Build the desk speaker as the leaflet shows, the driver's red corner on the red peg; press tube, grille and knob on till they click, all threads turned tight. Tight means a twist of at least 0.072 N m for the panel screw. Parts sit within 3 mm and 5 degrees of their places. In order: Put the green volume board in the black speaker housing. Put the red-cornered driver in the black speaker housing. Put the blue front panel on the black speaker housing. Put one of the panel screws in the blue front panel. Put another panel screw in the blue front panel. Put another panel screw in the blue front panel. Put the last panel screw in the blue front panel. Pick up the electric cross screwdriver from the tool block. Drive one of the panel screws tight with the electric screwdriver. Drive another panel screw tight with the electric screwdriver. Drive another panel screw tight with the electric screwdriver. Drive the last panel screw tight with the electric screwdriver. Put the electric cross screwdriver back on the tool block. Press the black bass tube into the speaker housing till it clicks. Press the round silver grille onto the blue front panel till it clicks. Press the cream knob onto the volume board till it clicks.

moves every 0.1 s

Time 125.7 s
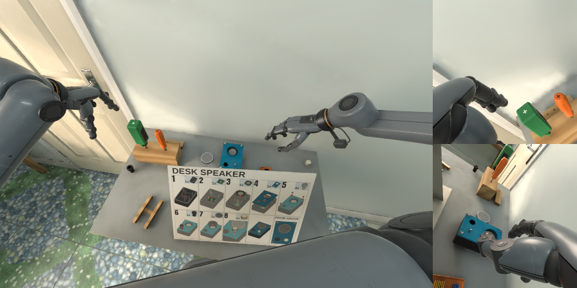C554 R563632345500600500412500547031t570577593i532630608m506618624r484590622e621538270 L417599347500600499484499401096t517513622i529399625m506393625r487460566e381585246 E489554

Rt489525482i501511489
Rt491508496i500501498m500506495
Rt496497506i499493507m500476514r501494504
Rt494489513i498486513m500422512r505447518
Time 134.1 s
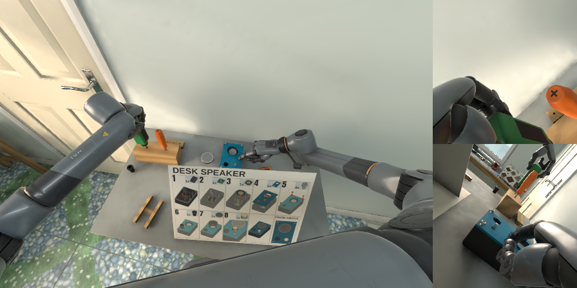C554 R540673354471595505406470517000t535578594i529609621m506540564r487537560e604589283 L425632368480598503486500401035t516481624i526429625m506429624r487460563e394594261 E489554

R504510498 Lr500500497
Lr500500497
hold
R505511499i498480504 Lr500499497
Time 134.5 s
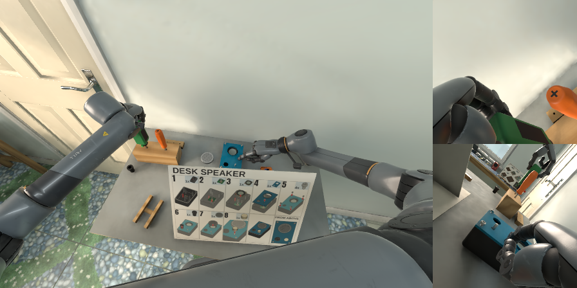C554 R540673353471596505406470517000t535578594i529609621m506540564r487537560e605589283 L425632368480598503486500401035t516481624i526429625m506429624r487460559e394594261 E489554

Ri498481504
R504510499
L501500501r500499499
hold
Ri498482504
hold
Ri498483504
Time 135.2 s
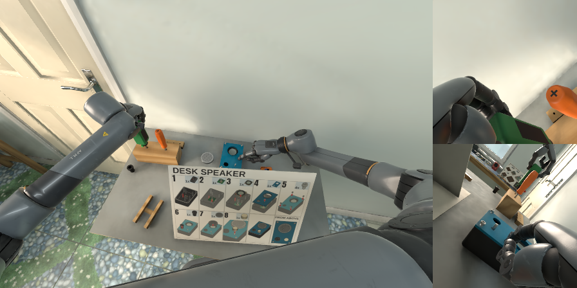C554 R540673354471596505406470517000t535578594i529608621m506540564r487537560e605589283 L425632367480598503486500401035t516481624i526429625m506429624r487458557e394594261 E489554

L501492501
L501477502500501500500
Ri498484504 L504462505501504500500
L509453508500509500500
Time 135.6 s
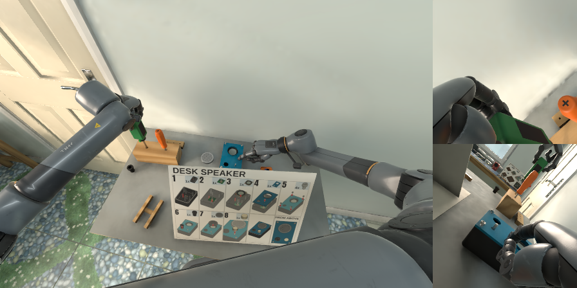C554 R540673354471596505406471517000t535578594i529609621m506540564r487537560e605589283 L426621368480598504482500402035t517481624i526429625m506429625r487458557e393592262 E489554

L518457515500513501500
L529471525500516500500
Ri499485504 L538486529500518500500
R505510499 L542495528500519500500
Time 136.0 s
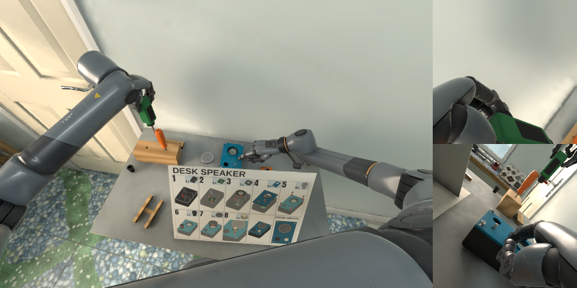C554 R540673353471596505406471517000t535578594i529609621m506540564r487537560e605589283 L439610378481598508459500409035t516481624i526429625m506429625r487458557e396585274 E489554

L545499522500518500500
L548501513500518500500
L550501505501518500500
L551501499501518500500
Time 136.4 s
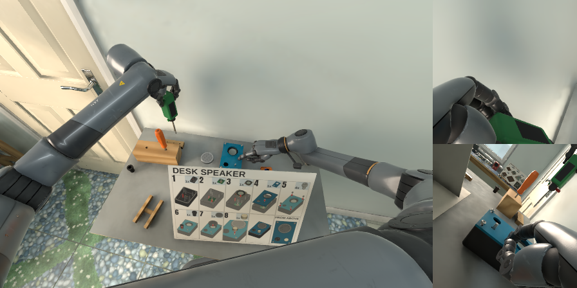C554 R540673353471596505406471517000t535578594i529610621m506540564r487537560e605589283 L459611382483598513436500423035t516481624i526429625m506429625r487458557e405584283 E489554

L551502495500518500500
Ri499485504 L550501494500518500500
L550501494500518500500e517495513
L550501494500518500500
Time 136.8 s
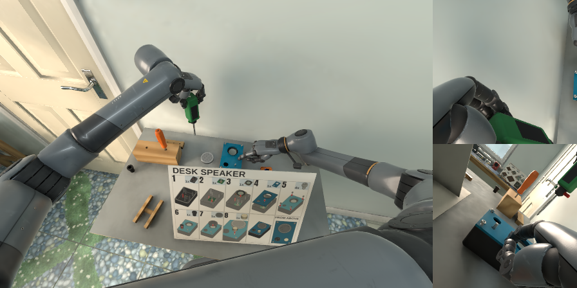C554 R540673353471596505406471517000t535578594i530610621m506540564r487537560e605589283 L481612379487598518418499443035t516481624i526429625m506429625r487458557e412583288 E489554

L550501494500518499500
L550502494500518499500
L548501495500515500500
L544503495500510500500
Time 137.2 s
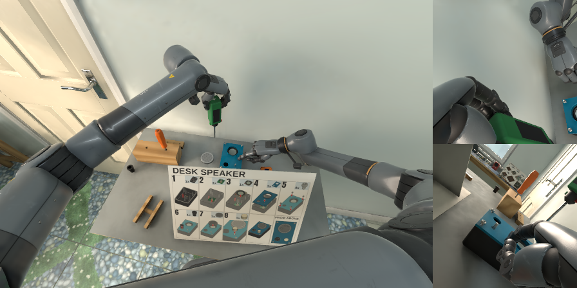C554 R540673353471596505406471517000t535578594i530610620m506540564r487537560e604589283 L502613376491598520407499464035t516481624i526429625m506429625r487458557e423581294 E489554

L535505496
L524508497500501500500
L513508499
L506504500
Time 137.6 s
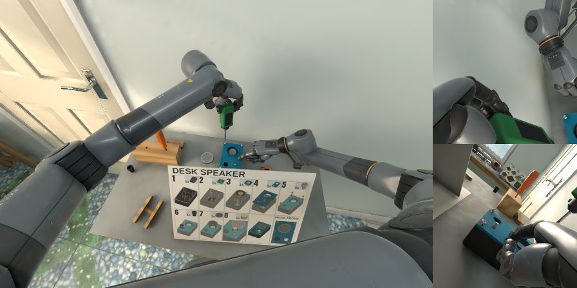C554 R540673353471596505406471517000t535578594i530610620m506540564r487537560e604589283 L511616374492598520406499466035t517481624i526429625m506429625r487458557e430581296 E489554

hold
Ri498484505
hold
L501501502
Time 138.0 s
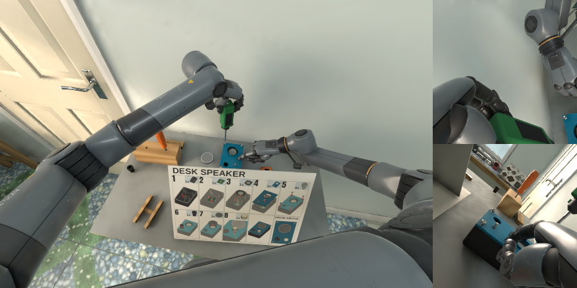C554 R540673353471596505406471517000t535578594i530611621m506540564r487537560e604589283 L511616374492598520406499466035t517481624i526429625m506429625r487458557e430581296 E489554

L502503502
L503505501
L503506500t506460485r500499500
L502506501500500501500
